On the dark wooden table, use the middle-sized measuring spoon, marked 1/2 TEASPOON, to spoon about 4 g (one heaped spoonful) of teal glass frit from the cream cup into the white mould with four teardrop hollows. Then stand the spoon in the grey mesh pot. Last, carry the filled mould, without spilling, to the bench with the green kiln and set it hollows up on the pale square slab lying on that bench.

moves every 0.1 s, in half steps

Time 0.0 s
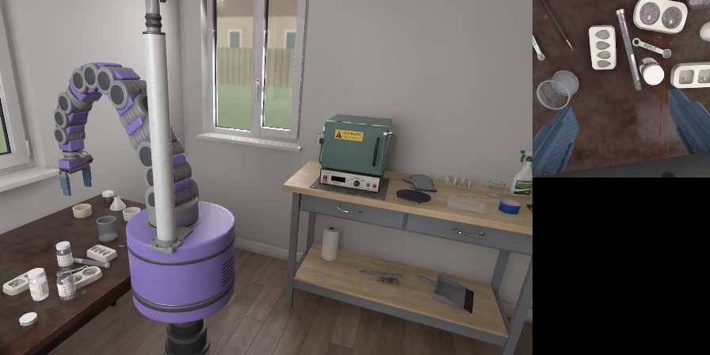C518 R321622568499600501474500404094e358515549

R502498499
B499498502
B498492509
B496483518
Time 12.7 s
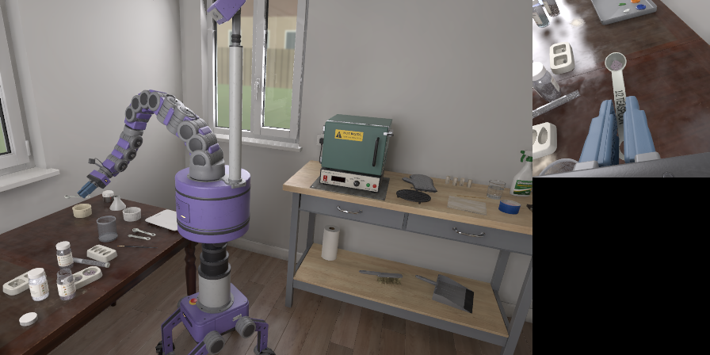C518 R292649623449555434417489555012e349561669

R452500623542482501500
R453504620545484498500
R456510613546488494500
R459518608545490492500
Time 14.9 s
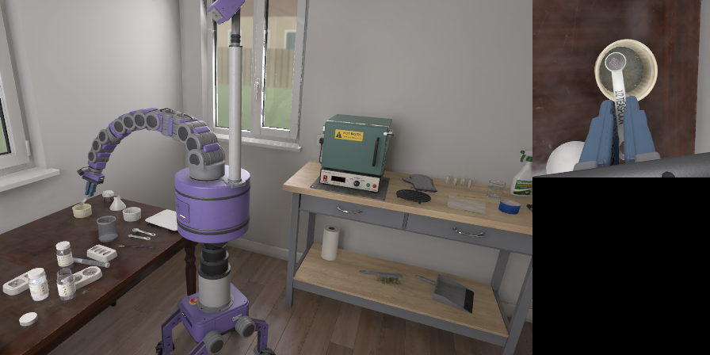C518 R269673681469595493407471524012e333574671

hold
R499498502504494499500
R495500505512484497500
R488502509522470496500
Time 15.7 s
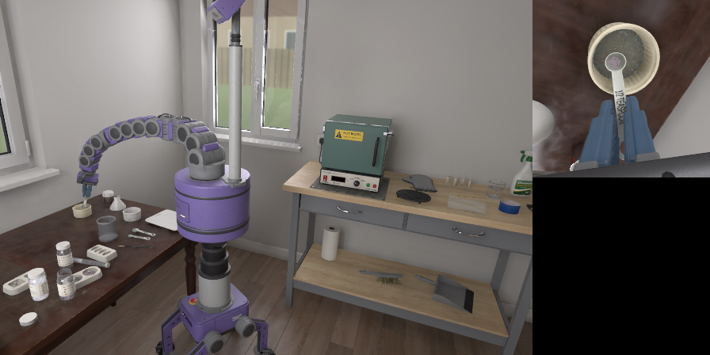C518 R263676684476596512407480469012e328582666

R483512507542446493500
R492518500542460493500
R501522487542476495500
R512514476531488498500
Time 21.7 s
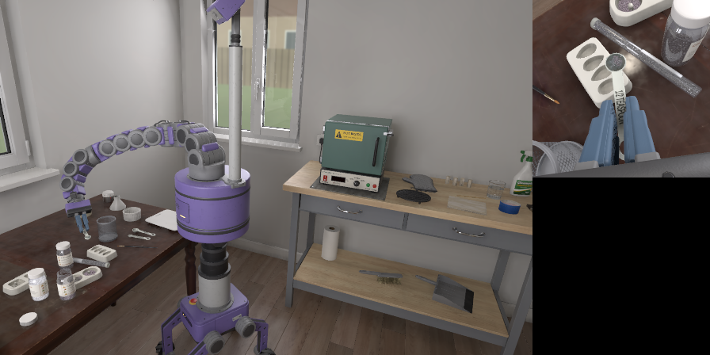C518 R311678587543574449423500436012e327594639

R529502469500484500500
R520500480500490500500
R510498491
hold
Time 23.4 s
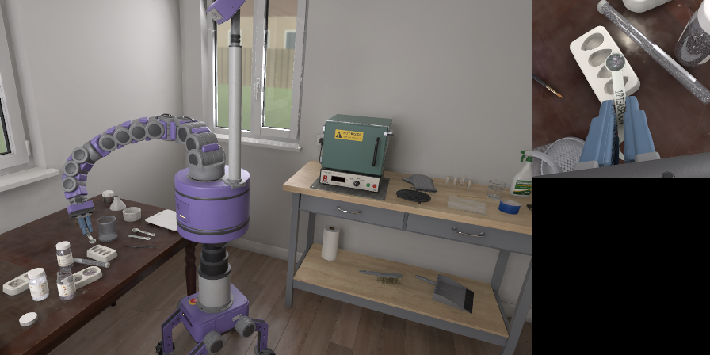C518 R315679587534587465427500431012e331585629

R511500520534500532500
R514500513532500529500e547442407
R511496503527500524500e536448393
R507492496525500522500e532456388
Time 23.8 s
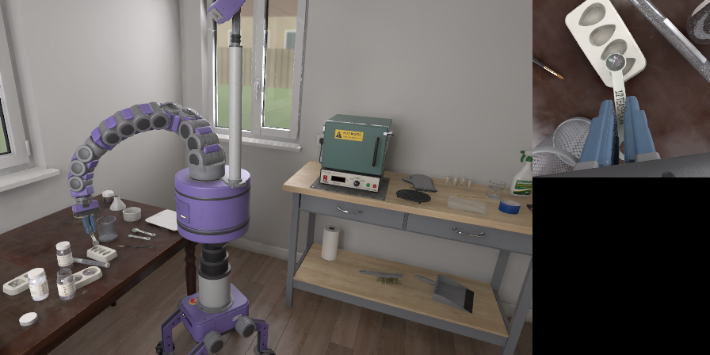C518 R317680589515598485427501432012e342571609

R510488491527498524500e542464379
R515486488530498527500e558472369
R519486485532500529500e568482368
R522488482535500530500e573496371
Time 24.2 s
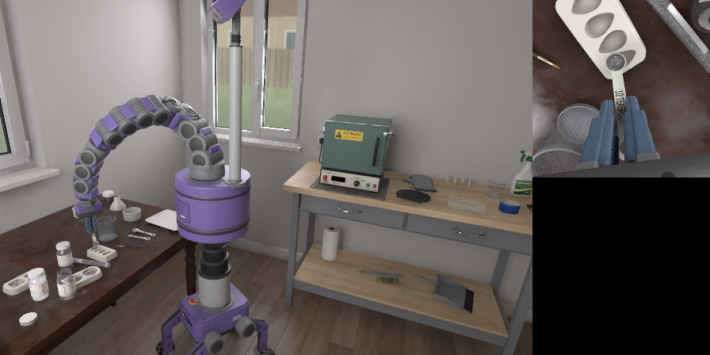C518 R319678588494600507427501432012e354565583

R520490482532500527500e571502392
R516492483522500521500e555510425
R513496488513500511500e532508458
R508498492505498505500e513504480
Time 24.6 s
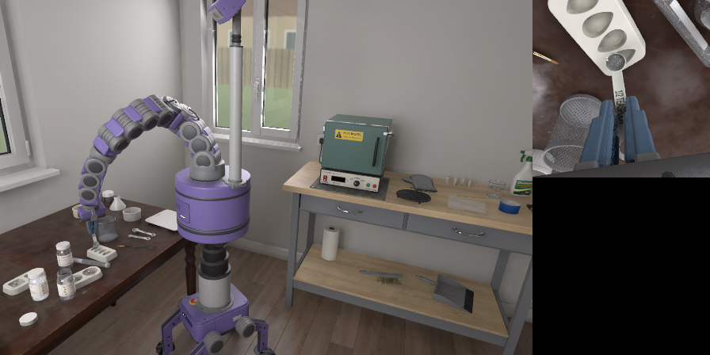C518 R321676585481596522427501432012e365566566

Re505504495
hold
hold
hold
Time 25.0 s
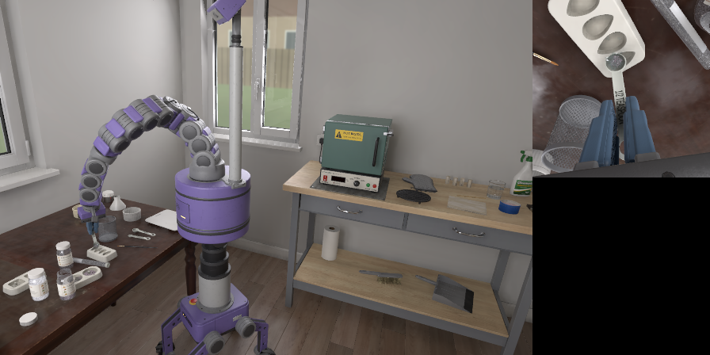C518 R321677584481596522427501431012e366566565

hold
R503498503
hold
hold
R506496500505502505500
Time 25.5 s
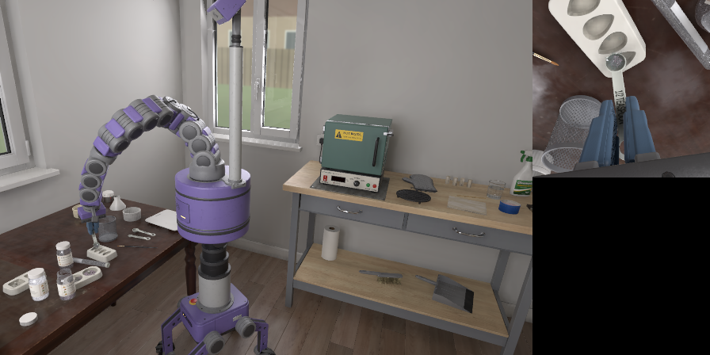C518 R321677585481596522427501431012e365566565

R509496495513500511500
R514494490521500517500
R517494487525500522500
R519494485528500526500
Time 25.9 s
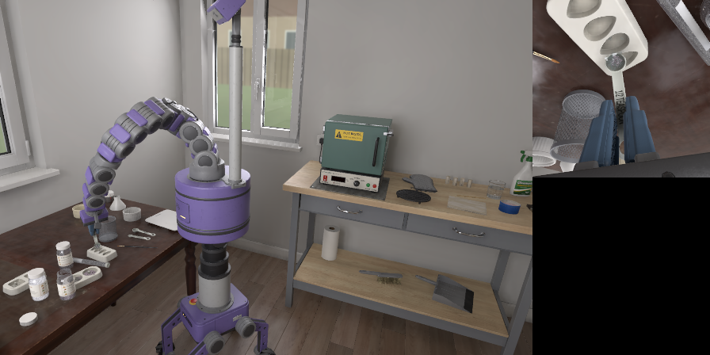C518 R324677583471589535427502432012e374570556

R516494483528500526500
R514494484528500526500
R515496486526500526500
R513496486526500526500
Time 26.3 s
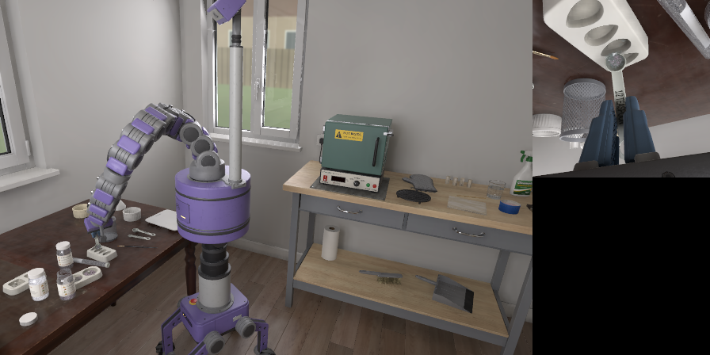C518 R327676579455573551427502432012e384578545

R513498486525500524500
R513500486525500522500
R513502486525500522500
R513504488525500524500e495560481
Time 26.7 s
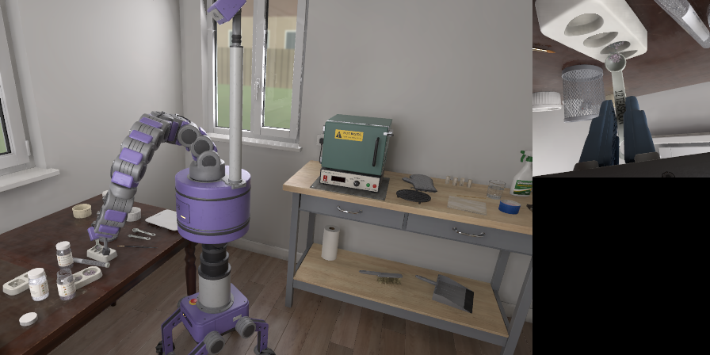C518 R330677575444553563426502432012e387588540

R515504488526500526500e490570478
R517504485530500527500e491580475
R513504486525500524500e489578476
R511504495519500518500e495562483
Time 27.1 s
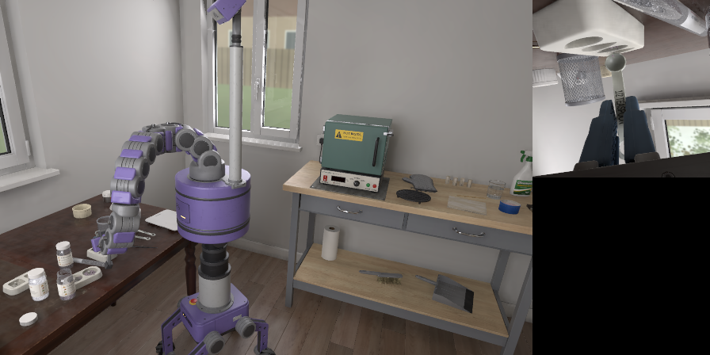C518 R333678572436528571426501433012e386604535

R505500503e499528490
R498492507497500497500
R493486512486500485500
R490482517475500478500
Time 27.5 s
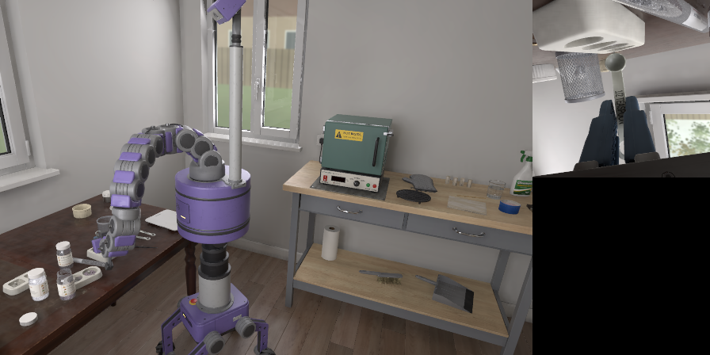C518 R332677572436529571426501432012e387602533

R487480522472502474500
R483478521467502469500
R481480522464502466500
R477476529462504465500
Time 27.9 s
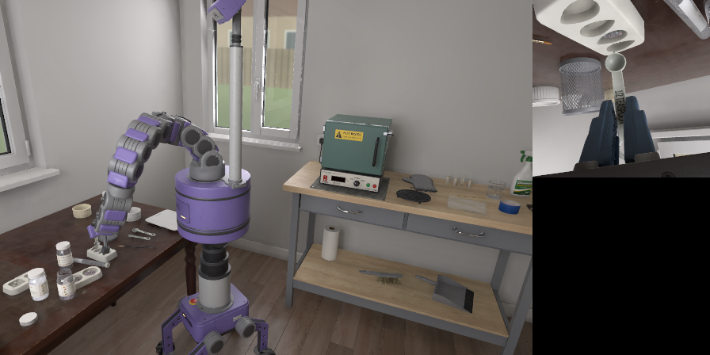C518 R329673576445558561426502432012e385582536

R467474538460508465500
R451470548461516471500
R434464563470528479500
R417458576476536488500
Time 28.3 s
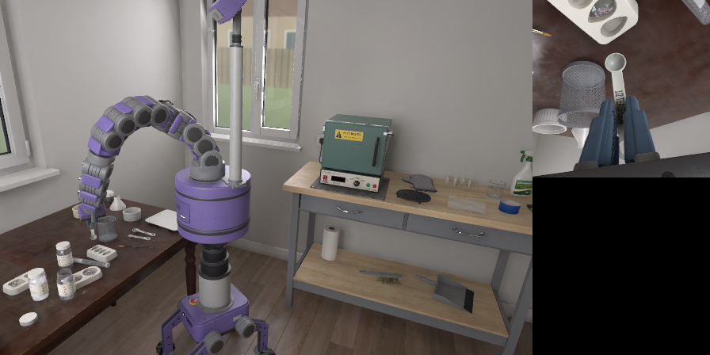C518 R318667586467582547419500442012e361560555

R416460589479540491500
R421468593479540491500
R424476597480542493500
R428482602478544496500
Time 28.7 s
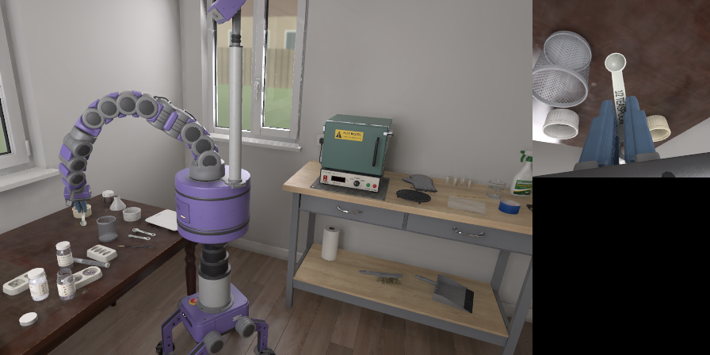C518 R300660606487591538405499470012e338551588

R433488605478544496500
R437492606479544497500
R444498606477544500500
R449504605478544502500
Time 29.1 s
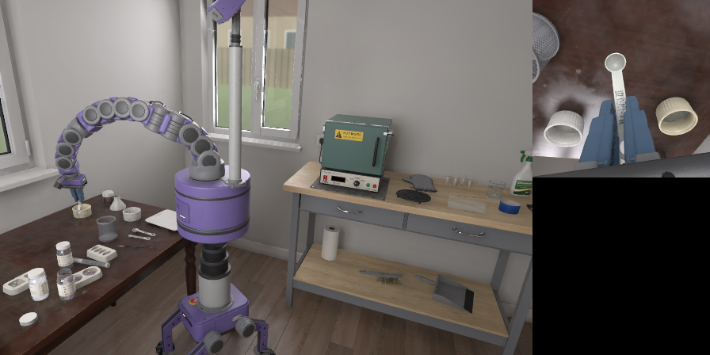C518 R285658630501597522400500504012e328555615

R452510600479544506500
R458518598479542508500
R461522595481540513500
R465526594485540521500
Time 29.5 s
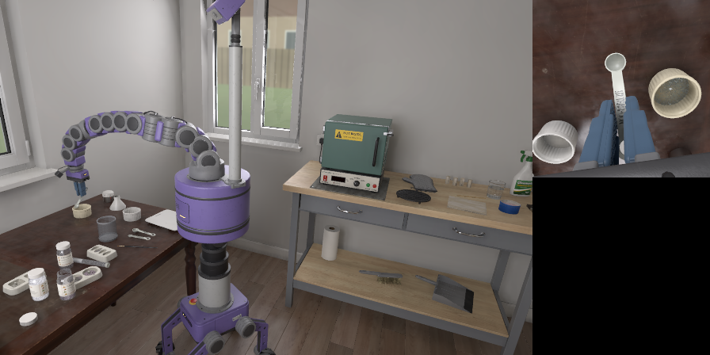C518 R275662654499600506407497536012e324568634

R476536587491538527500
R482538579497536534500
R488538565502530532500
R492530546503522528500
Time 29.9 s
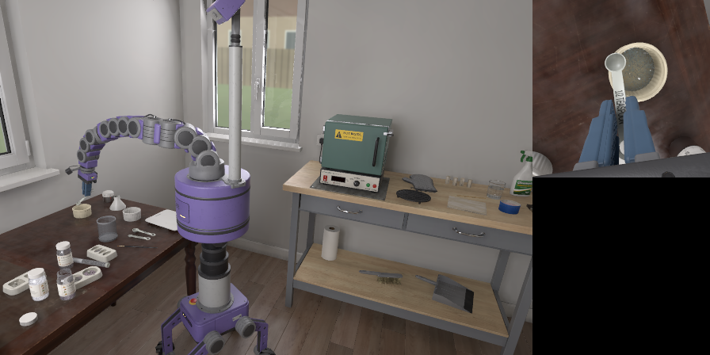C518 R271670673478598505422480559012e329575647

R497520526503516520500
R497510511501510512500
R498502501
R501500496501500502500
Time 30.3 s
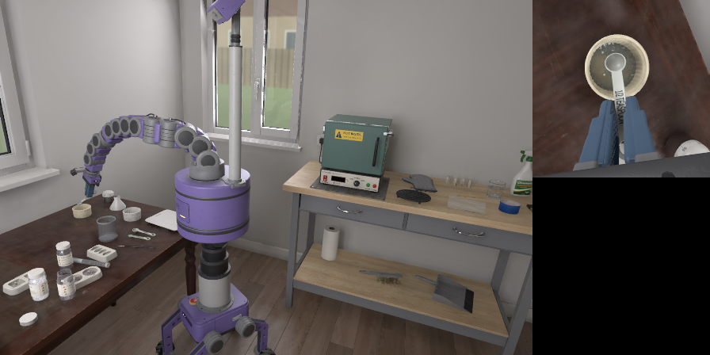C518 R270673678469595508430472565012e331577650

hold
hold
hold
hold
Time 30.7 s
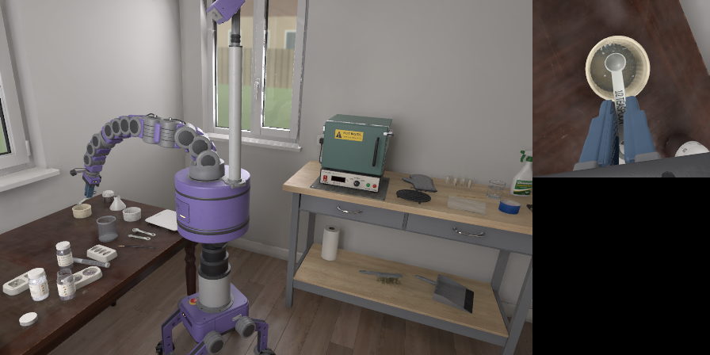C518 R269673678469595508430471565012e331577650

R501496496
R501496496
hold
hold
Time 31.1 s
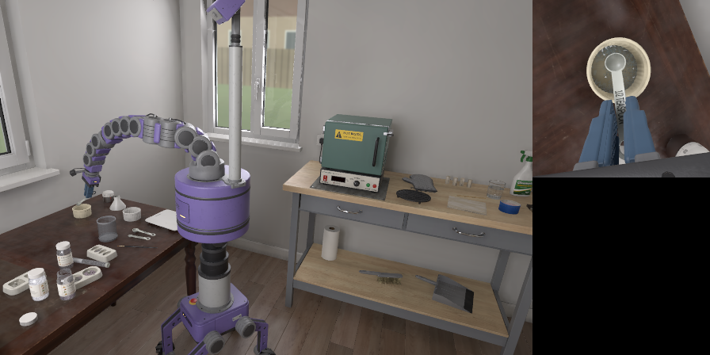C518 R269673677469595508430471565012e331577649

R502500499508504500500
R500506500516508500500e492518463
R496514499533514499500e487536427
R492522502545520498500e480566396
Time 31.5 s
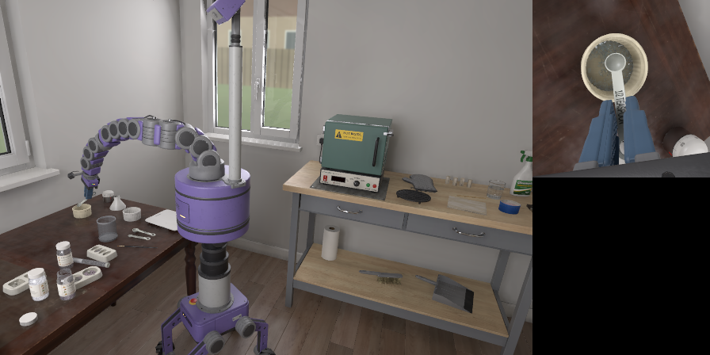C518 R269676677471593521433464565012e330581641

R490524501549520497500
R488520503548518500500
R485518500543512499500e485596421
R483522492536504495500e480582449
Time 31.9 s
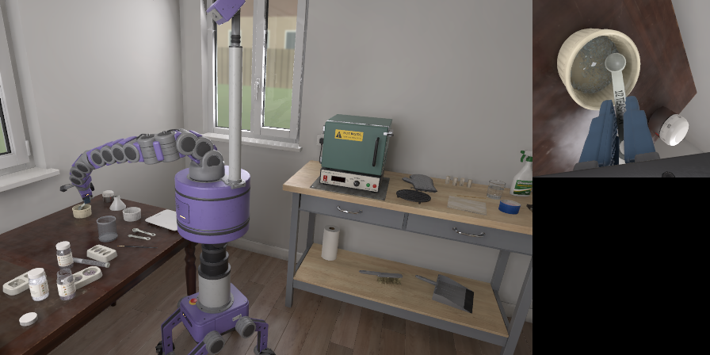C518 R266681677478581554440445558012e327601620

R486520485523498492500e485558467
R492510479511492495500e489524482
R493496481501480496500
R496494493495462491500
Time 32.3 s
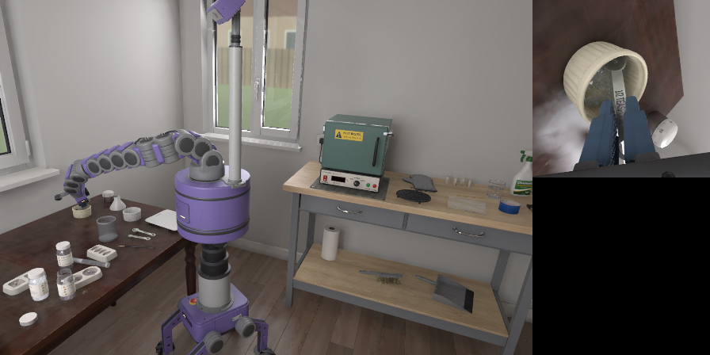C518 R263684673477576561434442547012e325606615

R499494502495450489500
R499492504495444489500
R501496502497442488500
R500496500497444490500
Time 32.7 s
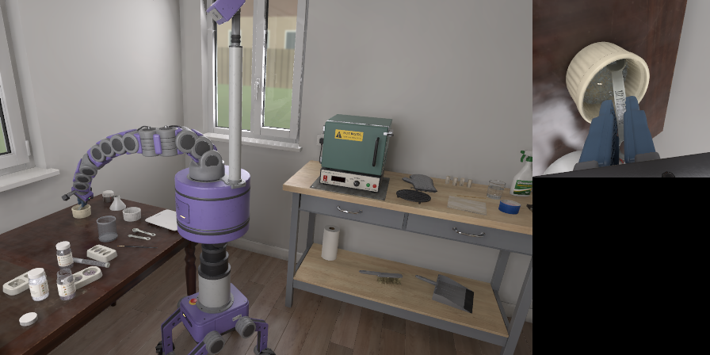C518 R262684674462579547416449518012e327594625

R507494496498454492500
R520492489497470497500
R523496486493486498500
R515496494487496497500
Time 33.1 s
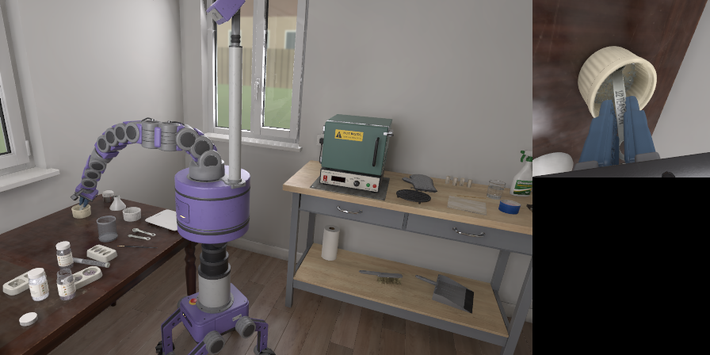C518 R265684673455582536412452498012e331588633

R507500502484498496500
R505502505482500496500
R506498507482500496500
R504496507482500496500
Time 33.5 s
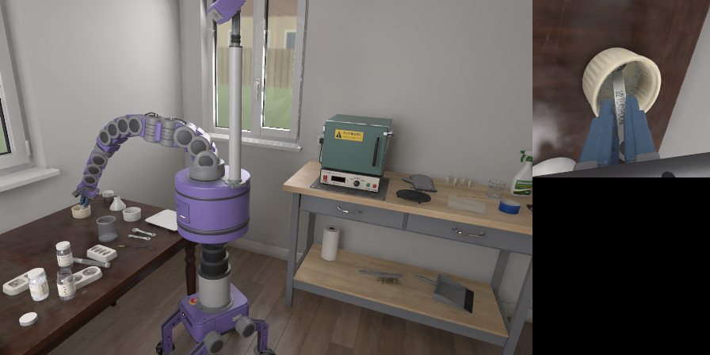C518 R265684673457586527411454502012e328583645

R508498506482500496500
R512500507484500496500
R510500506484500496500
R505498503484500496500
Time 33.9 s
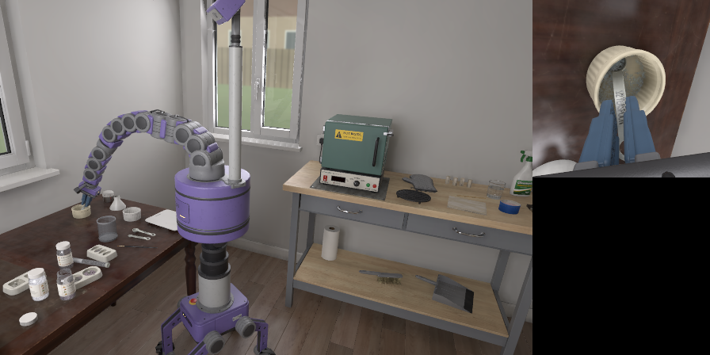C518 R266685675460590517410458508012e327581654

R505500503482500496500
R503500505478500496500
R501502512466500490500
R502504514454502490500
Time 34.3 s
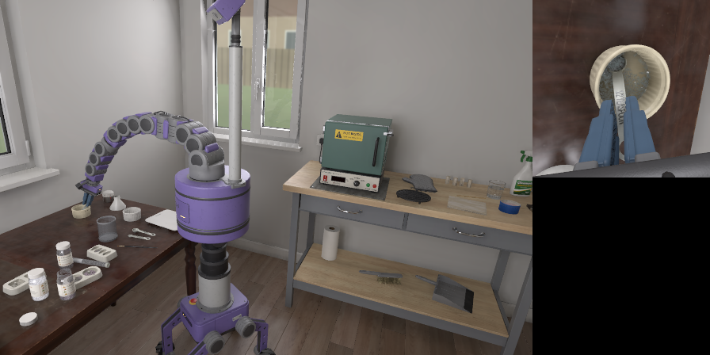C518 R266685677465594501408465515012e329583664

R504504514448508493500
R507498511449516497500
R515498508450524499500
R517494508451532501500
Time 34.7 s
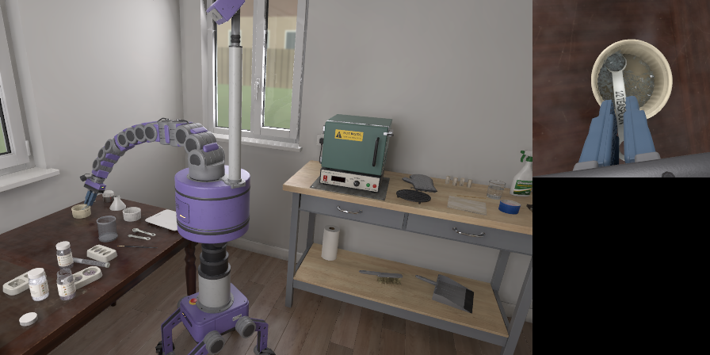C518 R267686679466590473409476533012e334594681

R517494502454536500500
R516492504458540499500
R515482508462540496500
R511478511467534494500
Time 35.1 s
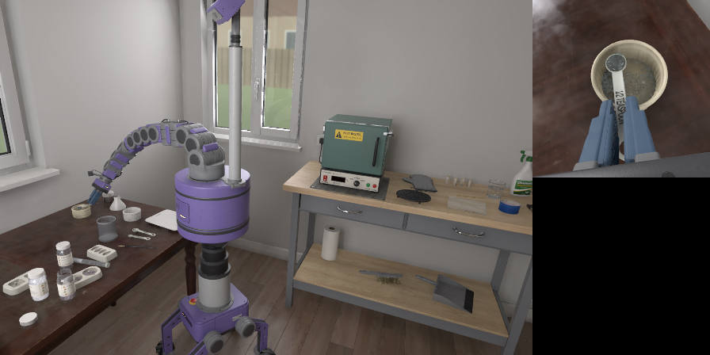C518 R270684681455577454425494565012e340597690

R508484508478524494500
R505490503486514495500
hold
R504496501498502501500
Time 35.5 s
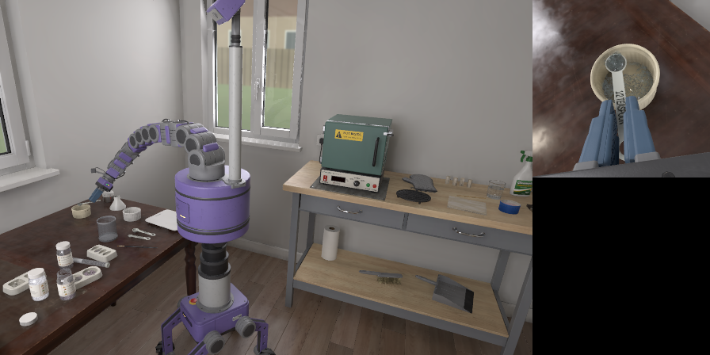C518 R271682682451573451433505574012e342597692

hold
hold
R502498499
hold
